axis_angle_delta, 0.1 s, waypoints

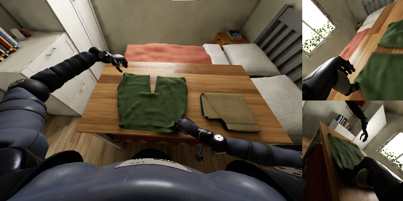R 317 -142 26, 26 29 -92, 61 69 39, 0, tips 16 41 126, 22 52 126, 8 52 126, -12 47 121, -28 49 109. L 701 236 132, 13 -7 -99, -84 52 -15, 33, tips 15 -23 124, 21 -71 125, 4 -71 125, -13 -72 122, -28 -74 109. Base. Head 3 57. Camera 120 4 626, 54 3 -84, 5 -100 0

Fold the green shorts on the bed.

right position: 0.1 0.2 0.0; rotation: -0.12 0.21 -0.97 0.4; thumb: 0.5 4.3 -2.5; index: -0.3 -2.6 -1.3; middle: -0.4 -1.3 -0.7; ring: 0.0 0.0 0.0; little: 0.0 0.1 0.0
left position: 0.3 -0.8 0.0; rotation: 0.21 -0.09 0.97 0.3; gripper: 3.3; thumb: 0.0 0.0 0.0; middle: 0.0 -0.1 0.0; ring: 0.0 0.1 0.0; little: 0.0 0.0 0.0
base: 0.0 0.0 -1.1
head: 0.0 -0.5
